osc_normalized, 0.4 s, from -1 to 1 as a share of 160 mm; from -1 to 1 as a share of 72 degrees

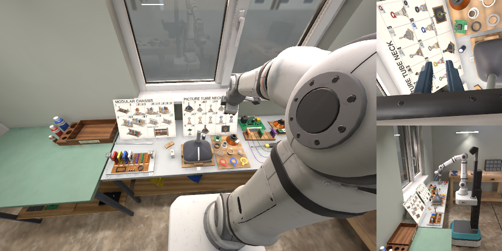R 502 -79 359, 48 -9 -87, -85 21 -49, 21. Base. Camera 4 146 771, 69 -4 -72, -5 -100 0

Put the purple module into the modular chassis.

[0.112, -0.653, -0.110, 0.052, -0.037, -0.263, 0.62, 0.000, 0.000, 0.000]
